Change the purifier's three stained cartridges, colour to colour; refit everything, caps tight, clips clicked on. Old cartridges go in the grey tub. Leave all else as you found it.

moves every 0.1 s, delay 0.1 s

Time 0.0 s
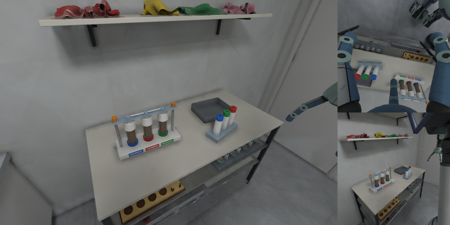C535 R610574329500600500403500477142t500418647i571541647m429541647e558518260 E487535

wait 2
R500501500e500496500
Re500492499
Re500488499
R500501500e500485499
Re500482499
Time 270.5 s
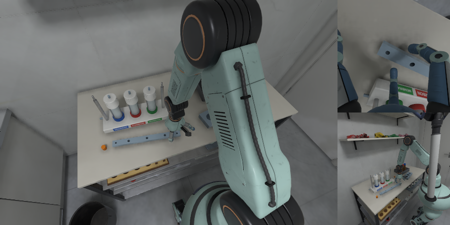C555 R509682340500600500402500482104t500398636i534520647m466520646e523538314 E481555

hold
hold
R500501500t500499499
hold
R500501500
hold
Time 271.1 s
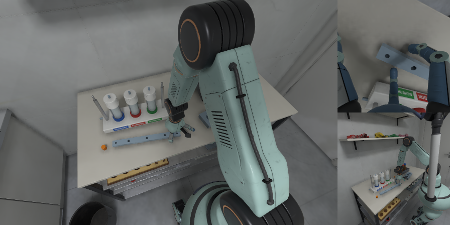C555 R509683340500600500402500482106t500396634i534520647m466520646e522538315 E481555

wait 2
Ri497498501m503498501
hold
Ri497498501m503498501
Ri497498501m503498501
Ri496498501m503498501
Ri496498501m504498501
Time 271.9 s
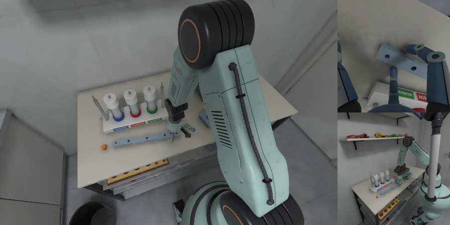C555 R509683340500600500402500482101t500395634i531518648m470517648e522538315 E481555

Ri495497500m504498500
Ri495497500m505497500
Ri494497500m505497500
Rt500499500i494497500m505497500
Ri494496499m506497499
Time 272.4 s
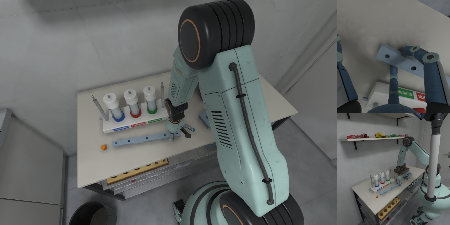C555 R509683340500600500402500482091t500395634i524514649m476514648e522538315 E481555

Ri493496498m506497499
Rt500501501i493496498m506496499
R500498500i492496497m506497498
R501495501
R502492501500499500500t500501501i493499498
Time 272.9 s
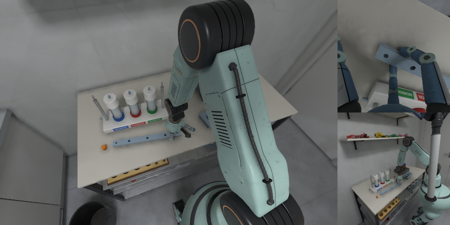C555 R509683340500600500402500482085t500395634i520510648m478510648e523538314 E481555

R504488501m506500498
R505482501
R507477501
R508471502500499500500
R509468502
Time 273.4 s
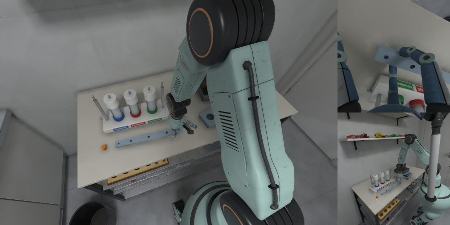C555 R512673340500600500402500481085t500396635i520510648m478511648e528530308 E481555

R509464502500499500500
R510461503
R511460503500499500500
R511460503
R511460503500498500500
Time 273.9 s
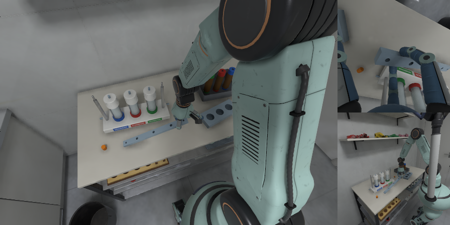C555 R518652342500600500402500479085t500396635i520510648m478511648e537518293 E481555

R512460503
R512461503499499499500
R512463503499499499500
R512466504500498500500
R512468503
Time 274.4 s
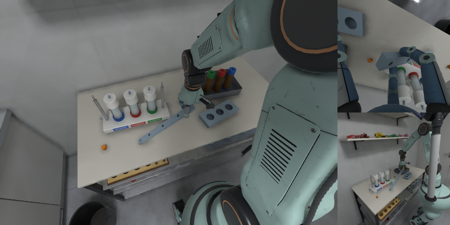C555 R524631344500600500403500476085t500396635i520510648m478511648e543512279 E481555

R511471503500499500500
R512474503
R511478503499499500500
R510482503
R509485503500499499500
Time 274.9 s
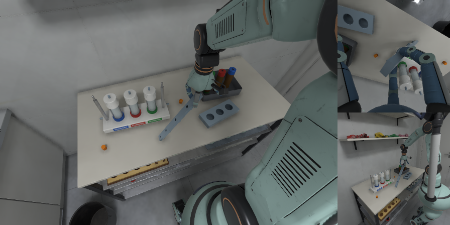C555 R531617345500600500403500474085t500396635i520510648m478511648e546510272 E481555

R509487502500499499500
R508490502500499500500
R507492502500499500500
R506494502500499500500
R505496501
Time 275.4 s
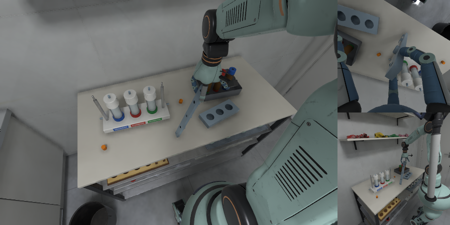C555 R535611346500600500404500472085t500396635i520510648m478511648e547509270 E481555

R503498500
R502498500
hold
hold
hold
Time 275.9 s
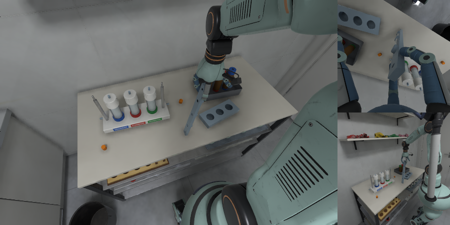C555 R536610347500600500404500472085t500396635i520510648m478511648e547509269 E481555

R491499498500500499500
R483498496501500498500
R480498495501500497500
R481499494501500497500
R481499494501500498500
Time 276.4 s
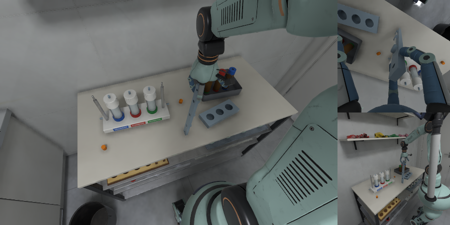C555 R530609345504600501404504472085t500396635i520510648m478511648e546509268 E481555

R481499495500500498500
R481500495500500498500
R480501495501500498500
R480501494501500498500
R480501494501500498500
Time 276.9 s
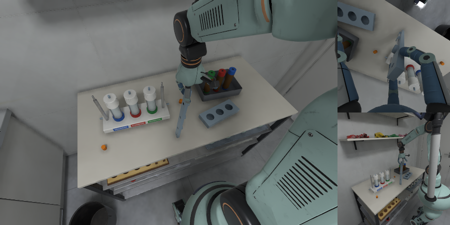C555 R519609342509600503404509472085t500396635i520510648m478511648e545509268 E481555

R477502494501500497500
R472504493500500497500
R468507491500500496500
R466509490501500495500
R465511490501500496500
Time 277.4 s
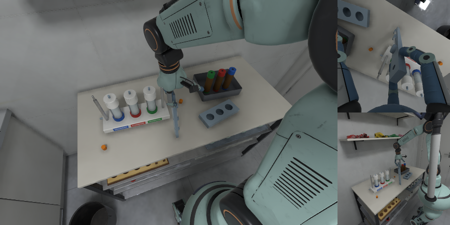C555 R504611337516599504405516472084t500396635i520509648m478510648e539510272 E481555

R465513490501500496500
R467516491501500497500
R467518491
R469519492500500499500
R469521492
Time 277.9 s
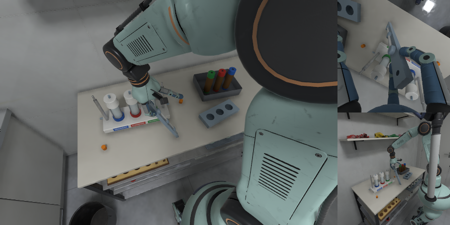C555 R486618332521597506406522473084t500396635i520510648m478511648e527515279 E481555

R471522492
R472523492
R473525492
R474525493
R476527493
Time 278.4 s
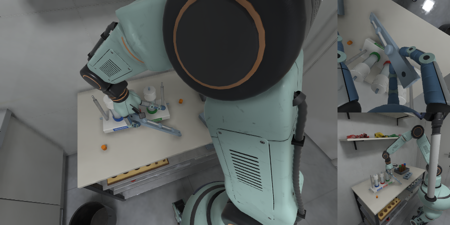C555 R470631327522597506407523473084t500396635i520510648m478511648e514521284 E481555

R477528493
R479530494
R480531495
R484532495
R486532496
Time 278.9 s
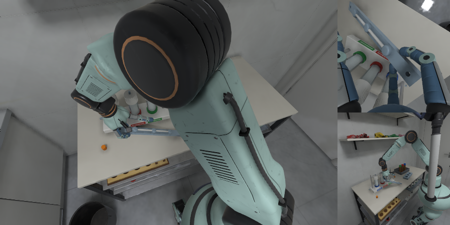C555 R458647324522597506407523473084t500396635i520510648m478511648e501531288 E481555

R489533497
R491534497
R493535498
R495536499
R497537499
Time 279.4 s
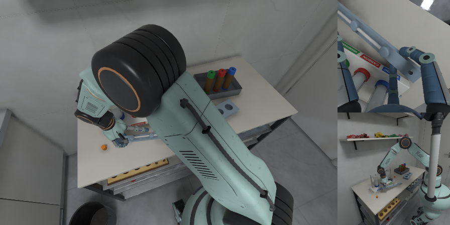C555 R453667322522597506407523473084t500396635i520510648m478511648e490543292 E481555

R498535499
R498529499
R499522499
R500516500
R500511500
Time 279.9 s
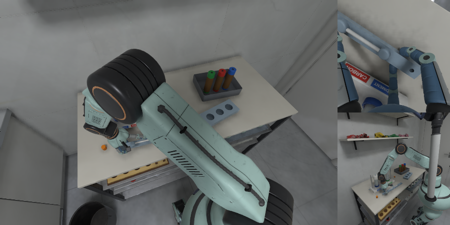C555 R452683322522597506407523473084t500396635i520510648m478511648e484553296 E481555

R500506500
hold
Rt500499499
Rm505500499
Ri504503500m496502500
Rt500499499m497502499
Rt500499499i503502499m497502499
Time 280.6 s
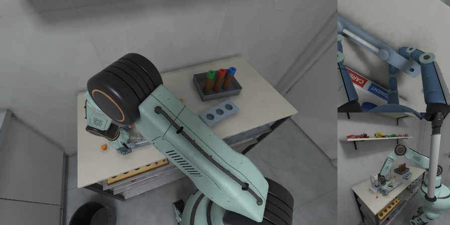C555 R452685322522597506406523473086t500395634i521510647m477510647e484553296 E481555

Ri504503500m496503499
Ri506504501m495504501
Ri508505502m493505502
Ri508505502m492506502
Ri508505502m492506502
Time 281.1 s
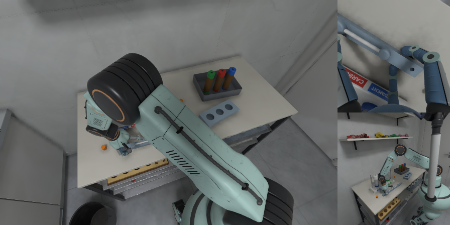C555 R452685322522597506406523473094t500394633i526512647m472513647e484553296 E481555

Ri508506502m492506502
hold
hold
hold
R500493500
R501484500500500500500
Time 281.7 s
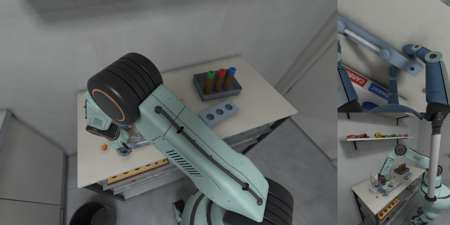C555 R452683322522597506406522473104t500394633i532517649m467518648e485552295 E481555

R507482502500503502500i505503499m504498499
R516486505501508503500
R527490510501514506500i503503498m505498498
R537492512500520510500t500500501i503503499
R542494513500524511500
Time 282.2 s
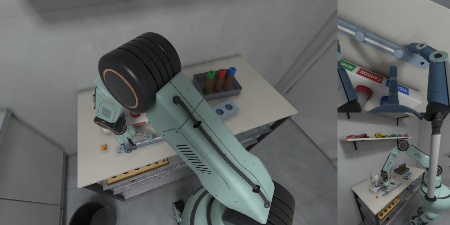C555 R463676326513599504401513493105t500394633i537521647m471516647e496542298 E481555

R542495513499524510500t500501501
R536498511499518508500
R527500508499511505500
R515501504499506502500
hold
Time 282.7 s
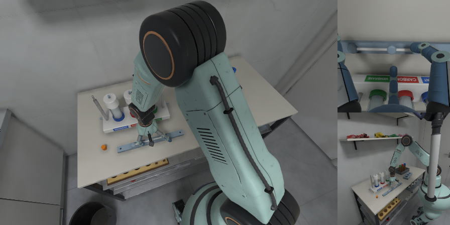C555 R479675331500600500402500522106t500395634i538522647m471516647e508536303 E481555

hold
hold
Rt500515510i507504500m502500500
Rt500509506
Rt500508505i507504500
